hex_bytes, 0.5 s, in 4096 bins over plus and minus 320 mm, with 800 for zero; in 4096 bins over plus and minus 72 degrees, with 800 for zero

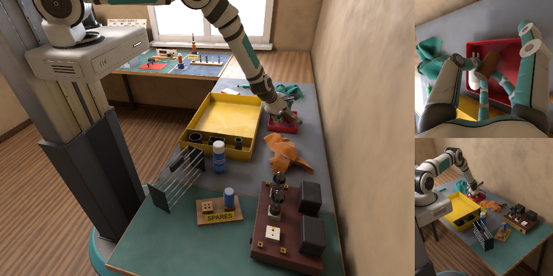R 327 578 895, 56 77 32, -77 62 -15, 32, tips 0 -24 147, 90 -29 145, 15 21 146, -13 19 146, -89 -29 145. Base. Camera 632, -4 62 79, 100 6 0

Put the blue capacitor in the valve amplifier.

81F7465F47FE80181497B80078E80486E7DF7BE84185A8047B78618067807D77B0800800800
